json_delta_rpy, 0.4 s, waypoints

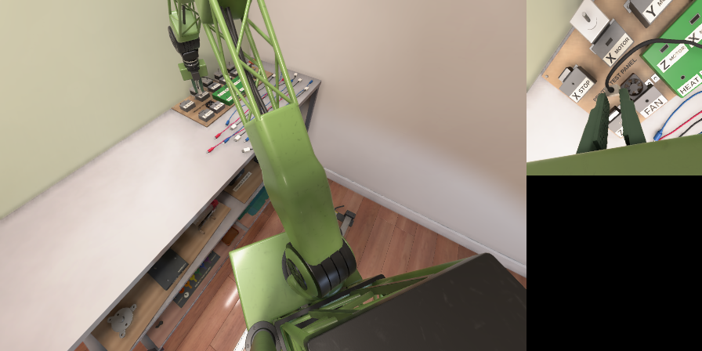R 934 170 90, 14 1 -99, 7 -100 0, 17. Base. Head -20 55. Camera 8 171 632, 53 -19 -82, -34 -94 0

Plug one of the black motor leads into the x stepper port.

{"arm": {"position": {"x": 42.8, "y": -5.5, "z": -3.6}, "rotation": {"roll": 0.8, "pitch": -11.7, "yaw": 13.2}, "grip": 0.00}, "base": {"forward": 0.0, "left": 0.1, "turn_left": 0.0}, "head": {"pan": 0.1, "tilt": 0.0}}
